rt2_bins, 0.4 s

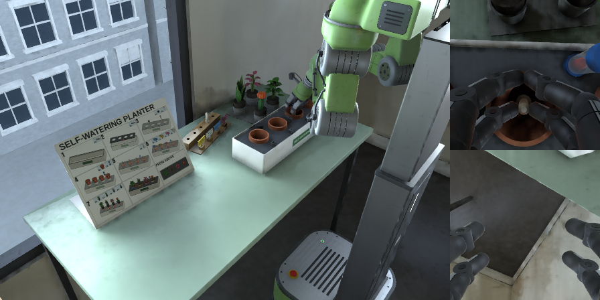R 427 -445 1000, -1 -1 -100, 87 50 -1, 77, tips 18 -46 147, 18 47 147, -18 47 147, -18 -47 147. L 408 -123 916, 41 0 -91, 0 -100 0, 0, tips 18 5 146, 18 -8 146, -18 -13 146, -18 11 147. Base. Camera -309 1069 1744, 54 -58 -61, -73 -68 0

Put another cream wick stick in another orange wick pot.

0 128 128 128 128 128 128 99 128 128 128 128 128 128 128 128 128 128 128 128 128 128 128 128 128 128 217 128 140 129 128 118 130 128 122 130 128 136 130 128 128 128
